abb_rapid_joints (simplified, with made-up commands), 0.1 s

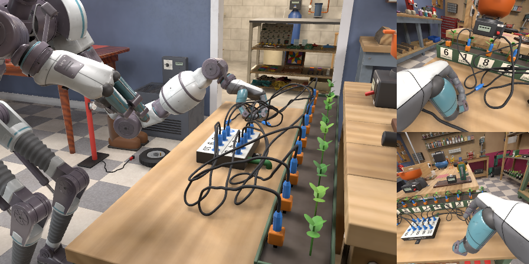R joints 61 65 -9 124 68 -65 67, 702 -296 196, 17 62 -76, 97 -25 1, 50, tips 21 9 154, 21 106 155, 9 55 93. L joints 57 14 8 106 24 -77 43, 845 291 0, 34 -55 -76, -86 -51 -1, 0, tips 25 -47 133, 28 -64 136, 9 -54 91. Torso joints 283. Base. Camera 1084 -856 409, -35 86 -37, 93 37 0
T_ROB_R: MoveAbsJ [60.6,64.7,-8.7,123.9,68.2,-65.4,66.9], v10, fine, tool0;
T_ROB_R: g_MoveTo 50.4;
T_ROB_R: Set_thumb [21.4,9.4,153.6];
T_ROB_R: Set_index [21.4,106.0,154.8];
T_ROB_R: Set_middle [8.6,54.5,92.9];
T_ROB_L: MoveAbsJ [56.8,13.6,8.0,106.0,23.9,-76.6,42.6], v10, fine, tool0;
T_ROB_L: g_MoveTo 0.0;
T_ROB_L: Set_thumb [25.3,-46.5,133.5];
T_ROB_L: Set_index [27.8,-64.1,135.6];
T_ROB_L: Set_middle [8.6,-54.0,91.0];
Set_torso [283.5];
Set_base [0.0,0.0,0.0];

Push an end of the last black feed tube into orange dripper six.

T_ROB_R: MoveAbsJ [60.7,64.7,-8.7,124.0,68.1,-65.5,67.0], v10, fine, tool0;
T_ROB_R: g_MoveTo 50.0;
T_ROB_R: Set_thumb [21.9,9.0,153.2];
T_ROB_R: Set_middle [8.6,54.6,92.3];
T_ROB_L: MoveAbsJ [56.4,15.9,9.6,106.3,29.5,-77.7,39.4], v100, fine, tool0;
T_ROB_L: Set_thumb [25.5,-58.6,127.7];
T_ROB_L: Set_index [30.0,-52.4,128.7];
T_ROB_L: Set_middle [8.6,-54.0,87.0];
Set_base [0.0,0.1,0.0];
